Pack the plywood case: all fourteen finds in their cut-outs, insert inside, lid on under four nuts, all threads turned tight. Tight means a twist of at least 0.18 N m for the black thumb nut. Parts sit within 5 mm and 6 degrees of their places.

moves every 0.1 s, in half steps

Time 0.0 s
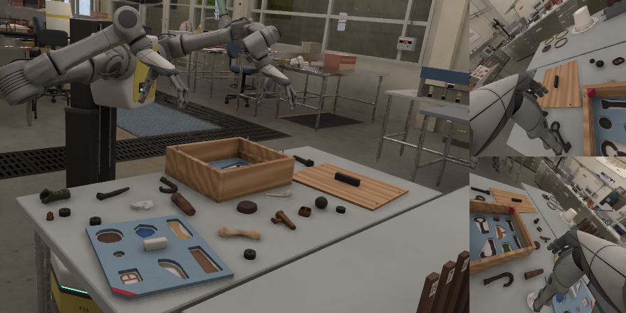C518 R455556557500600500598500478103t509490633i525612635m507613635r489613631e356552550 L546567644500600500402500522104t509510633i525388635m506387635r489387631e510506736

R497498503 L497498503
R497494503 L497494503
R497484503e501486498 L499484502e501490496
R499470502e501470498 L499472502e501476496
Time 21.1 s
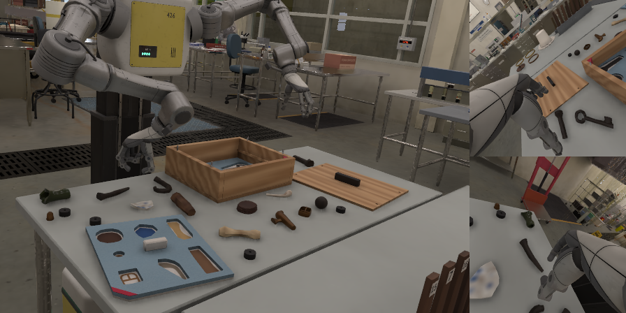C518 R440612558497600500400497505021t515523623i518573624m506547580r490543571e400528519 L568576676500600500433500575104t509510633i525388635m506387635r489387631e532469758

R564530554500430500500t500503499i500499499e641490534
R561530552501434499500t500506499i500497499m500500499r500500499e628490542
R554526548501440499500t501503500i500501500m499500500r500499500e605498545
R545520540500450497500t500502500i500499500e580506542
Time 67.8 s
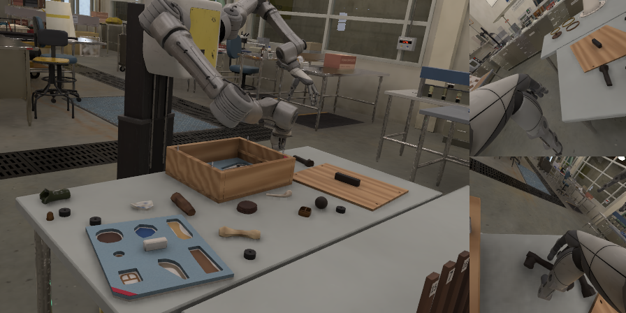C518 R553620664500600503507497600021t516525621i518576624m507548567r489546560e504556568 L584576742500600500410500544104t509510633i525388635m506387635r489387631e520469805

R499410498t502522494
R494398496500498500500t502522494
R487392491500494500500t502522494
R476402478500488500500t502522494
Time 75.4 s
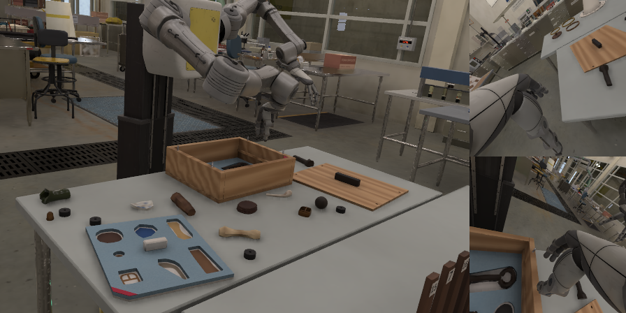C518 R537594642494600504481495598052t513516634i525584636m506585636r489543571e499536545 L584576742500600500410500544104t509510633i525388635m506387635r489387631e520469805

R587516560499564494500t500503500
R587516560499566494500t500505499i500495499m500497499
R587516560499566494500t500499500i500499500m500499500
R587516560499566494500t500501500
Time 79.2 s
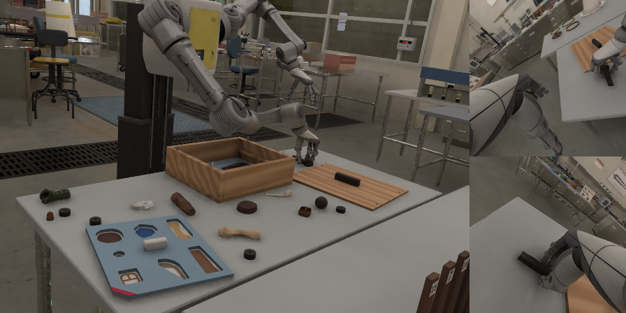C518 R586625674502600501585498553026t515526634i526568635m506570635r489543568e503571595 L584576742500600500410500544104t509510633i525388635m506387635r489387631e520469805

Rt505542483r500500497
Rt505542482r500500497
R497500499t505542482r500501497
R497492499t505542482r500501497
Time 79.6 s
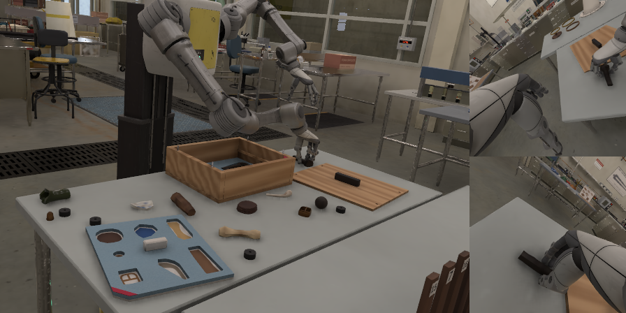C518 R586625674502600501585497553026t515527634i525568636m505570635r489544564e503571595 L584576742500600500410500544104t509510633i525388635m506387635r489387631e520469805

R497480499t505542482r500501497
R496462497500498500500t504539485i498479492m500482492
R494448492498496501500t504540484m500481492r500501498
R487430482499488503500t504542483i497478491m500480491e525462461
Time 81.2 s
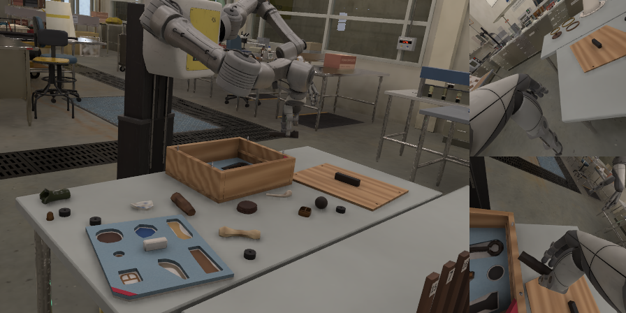C518 R557589630502597478497522597026t515527634i526568636m506570635r489547560e505529548 L584576742500600500410500544104t509510633i525388635m506387635r489387631e520469805

R433502408485436501500t503541483
R437508413486440498500t503541483
R441518420487446497500t503541483
R448534430487452497500t503541483
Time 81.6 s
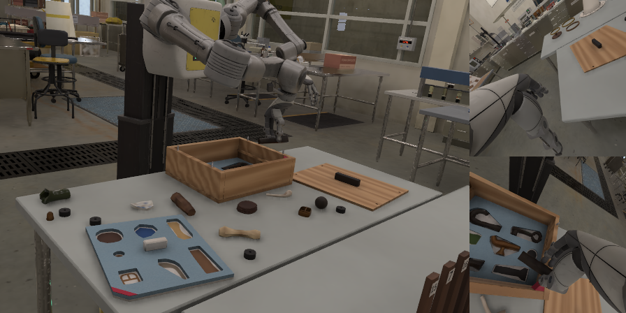C518 R546590614514595472462531587026t515527634i526568636m506570635r489547560e496523538 L584576742500600500410500544104t509510633i525388635m506387635r489387631e520469805

R456550442490460498500t503541483
R469564460495472498500t503541483
R478574473496482497500t503541483
R487570487497492499500t503541483
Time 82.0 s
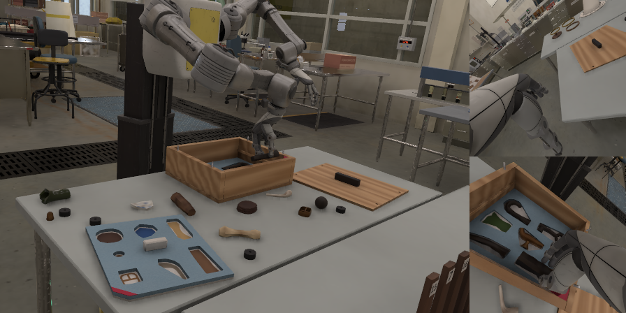C518 R538604602524593472441537572026t515527634i526568636m506570635r489547560e490528535 L584576742500600500410500544104t509510633i525388635m506387635r489387631e520469805

R493560495t503541483
R497540499t503541483
R497524499t503541483
R496510500t503541483
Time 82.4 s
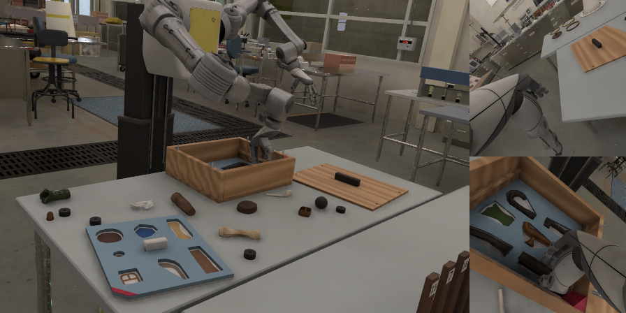C518 R538614602524593471441538571026t515527634i526568636m506570635r489547560e489534537 L585576742500600500410500544104t509510633i525388635m506387635r489387631e520469805

Rt503541483
Rt503541483
Rt502541483
R498498501t502541483
R503504505499498498500t502541483
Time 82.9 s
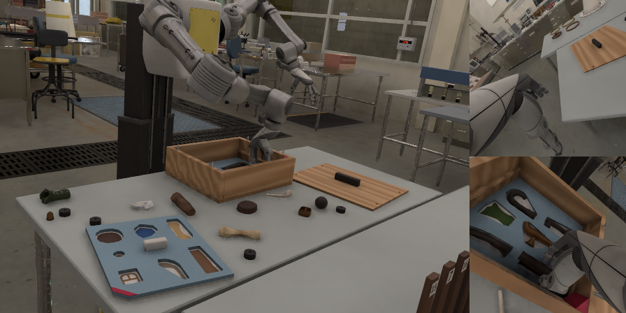C518 R537614602524593471441538571026t515527634i526568636m506570635r489547560e489534537 L584576742500600500410500544104t509510633i525388635m506387635r489387631e520469805

R504510509t502541483
R504514507t502541483m500479490
R500514504t501532489i497483494m500484493
R496506504t500511497i499494498m500494498
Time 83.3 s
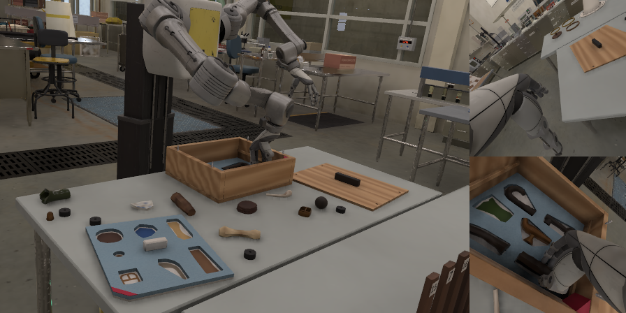C518 R539617603525592471440538570026t515527634i526568636m506570635r489547560e490536539 L584576742500600500410500544104t509510633i525388635m506387635r489387631e520469805

R493496504t500499500i500501500m499500500
R493492504m499501500
Ri500501500
Rt500500499m500501500
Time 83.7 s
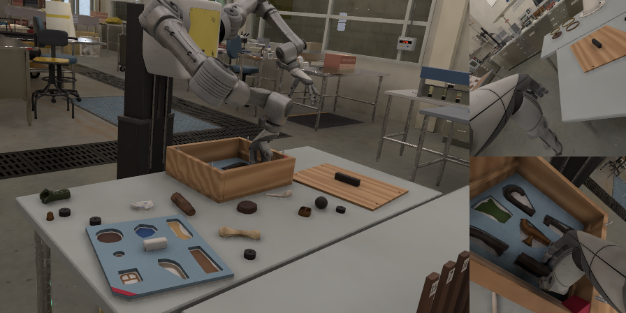C518 R538617604525592471440538571030t514524634i526570636m505572636r489547560e490536539 L584576742500600500410500544104t509510633i525388635m506387635r489387631e520469805

Rt500498500i500503500m500502500
Rt499496500i500508500m501506500r500498505
Rt500498501
Rm501503500r500499506
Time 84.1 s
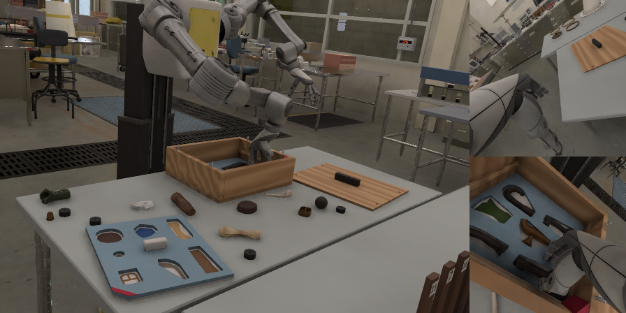C518 R538617604525592471440538570038t514522634i526577636m506577635r489545564e490536539 L584576742500600500410500544104t509510633i525388635m506387635r489387631e520469805

Rt500501500i500501500r500499506
R497494499r500499505
R497484499t500501500r500499504
R497468499t500501500
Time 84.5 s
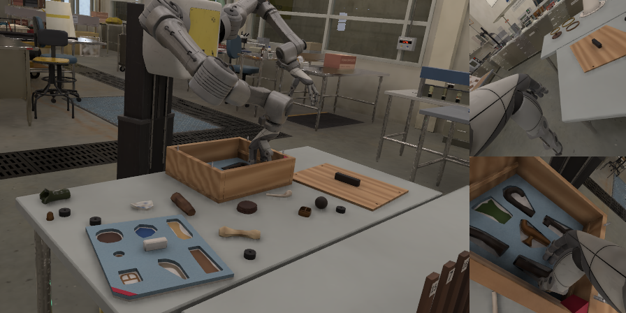C518 R538616604525592471440538570038t514523634i526578636m506578636r489544570e490536539 L584576742500600500410500544104t509510633i525388635m506387635r489387631e520469805

R497448499
R499428498504500503500
R499412498508500507500
R501412497516500514500
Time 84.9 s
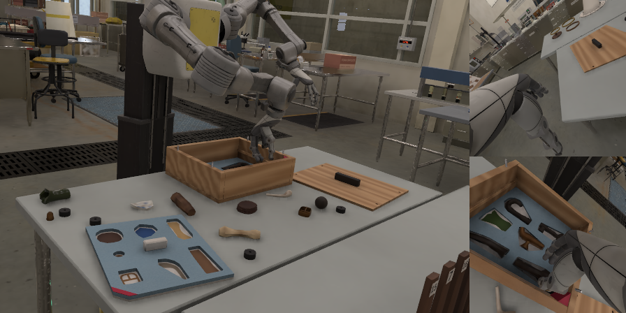C518 R538602604524594474439535571037t514524634i526578636m506578636r489544571e491527536 L584576742500600500410500544104t509510633i525388635m506387635r489387631e520469805

R502426495521500521500
R503448492528500524500
R503468492528500526500
R502484495527500523500
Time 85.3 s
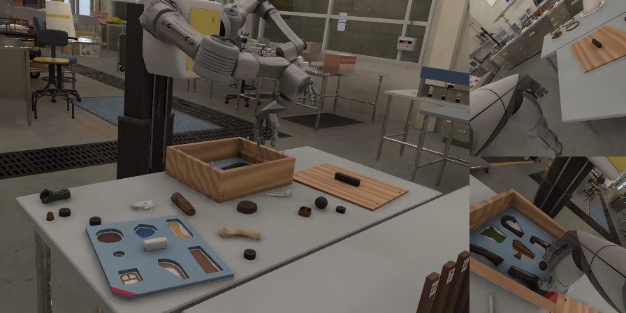C518 R538591604511599489436516575037t514524634i526578636m506578636r489544571e490521534 L584576742500600500410500544104t509510633i525388635m506387635r489387631e520469805

R502494499519500515500
R500498500509500509500
R497498499
hold
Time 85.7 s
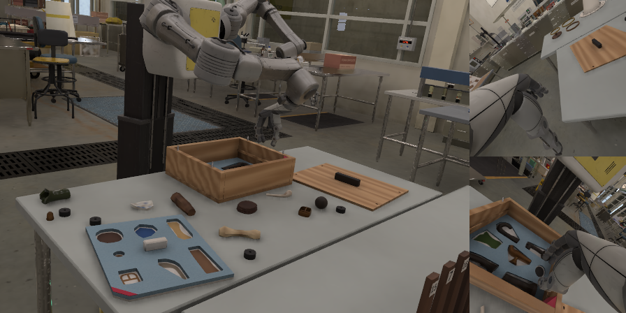C518 R538590604500600500435500576037t514524634i526578636m506578636r489544571e491523535 L584576742500600500410500544104t509510633i525388635m506387635r489387631e520469805

hold
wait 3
R496500497
hold
hold
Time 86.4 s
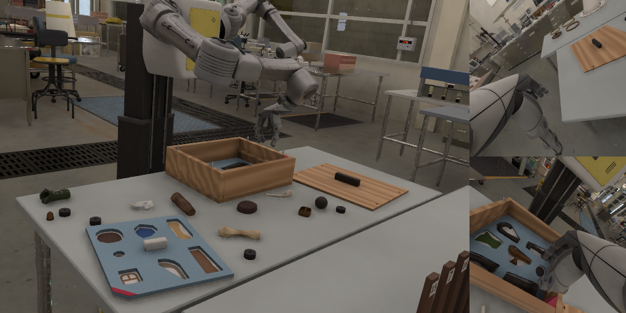C518 R538590604500600500435501576037t514524634i526578636m506578636r489544571e491523534 L584576742500600500410500544104t509510633i525388635m506387635r489387631e520469805

hold
B503499500
B513496501
B526491501
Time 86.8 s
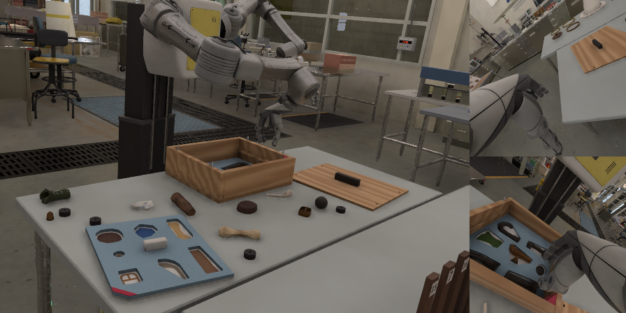C518 R539589603501600499435501576037t514524634i526578636m506578636r489544571e492523533 L585575742500600500410500544104t509510633i525388635m506387635r489387631e522469803

B537486501
B544484501
B547483501
B543485501
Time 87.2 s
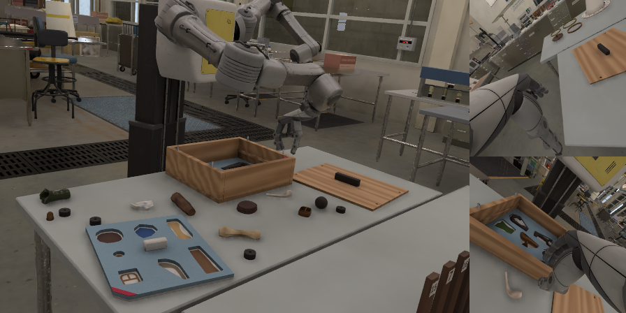C518 R555590587500600500434500576037t514524634i526578636m506578636r489544571e506523520 L601576725500600500410500544104t509510633i525388635m506387635r489387631e535469790

B535488501
R492494506 B523492501
hold
hold
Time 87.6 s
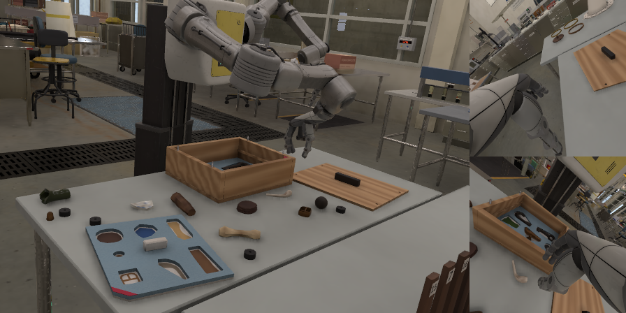C518 R561590581500600500434500575037t514524634i526578636m506578636r489544571e514522512 L607576720500600500410500544104t509510633i525388635m506387635r489387631e541469783

B500500500
R503504496500502500500t499497500i500503500m500503500
R515514484501504502500t499493500i500507500m500507500
R524526475501510502500
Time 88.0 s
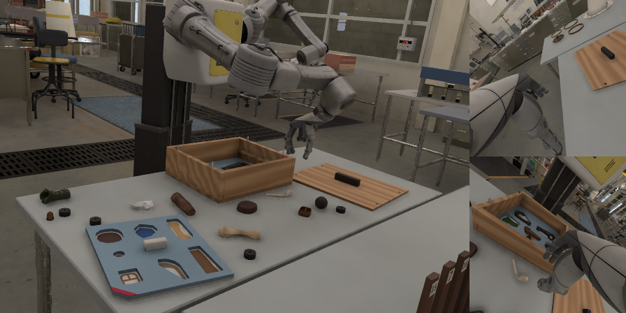C518 R563592580500600500436500577046t513520634i526582636m506582636r489544571e514523512 L606576721500600500410500544104t509510633i525388635m506387635r489387631e542469783

R528534471502514499500
R535546463502518499500
R544556454502522499500
R551562449500526500500
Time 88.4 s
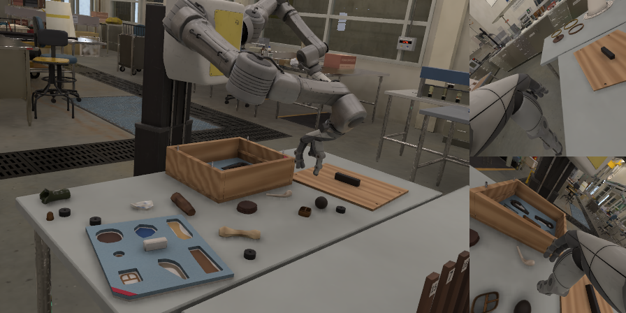C518 R571602572499600501448498585051t513517634i526584636m506585636r489544571e514528514 L606576721500600500410500544104t509510633i525388635m506387635r489387631e541469783

R552562446500526500500
R544552454502522499500
R534540464501518497500e514516515
R521526479499512498500
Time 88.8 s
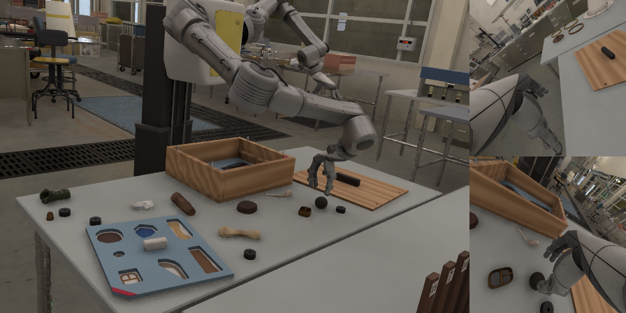C518 R580613563499600503461497592051t513517634i526584636m506585636r489544571e515534517 L606576720500600500410500544104t509510633i525388635m506387635r489387631e541469783

R513514485
R504506494499502498500
hold
hold
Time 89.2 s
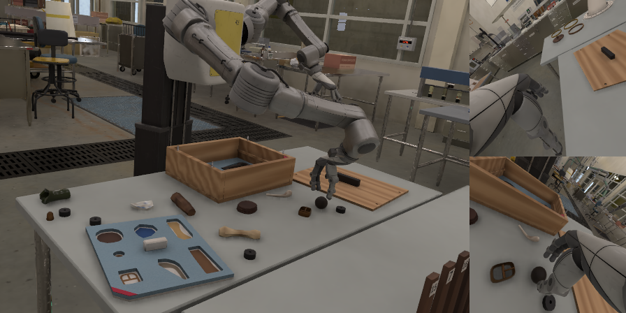C518 R581614562499600502463498593051t513517634i526585636m506585636r489544571e516535518 L606576721500600500410500544104t509510633i525388635m506387635r489387631e541469783

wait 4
R498496501
hold
hold
hold
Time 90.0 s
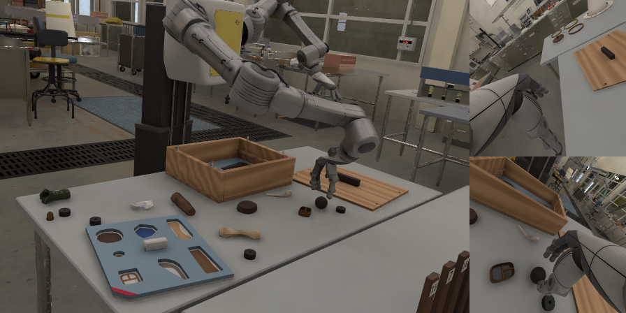C518 R582614562499600502462498593051t513517634i526585636m506585636r489544571e516535518 L606576721500600500410500544104t509510633i525388635m506387635r489387631e541469783

R501508497
R503518496
R503532496
R499538498
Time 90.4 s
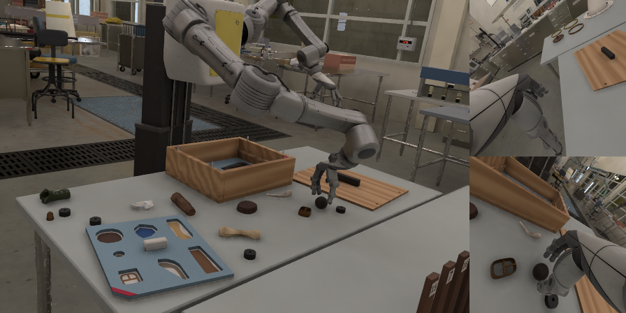C518 R582619562499600502463498593051t513517634i526585636m506585636r489544571e517537520 L606576721500600500410500544104t509510633i525388635m506387635r489387631e541469783

R497534499
R496524497
hold
R497502499
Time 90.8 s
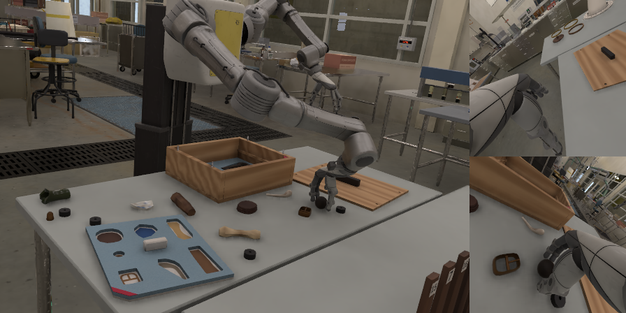C518 R582623561499600502462498593051t513517634i526585636m506585636r489544571e518540522 L606576721500600500410500544104t509510633i525388635m506387635r489387631e541469783

hold
Rt501503500i500497500m500498500
Rt501506500i500494500m500495500
Rt501506500m500495500
Rt501505500i500494500m500494500
Rt501504500i500494500m500494500
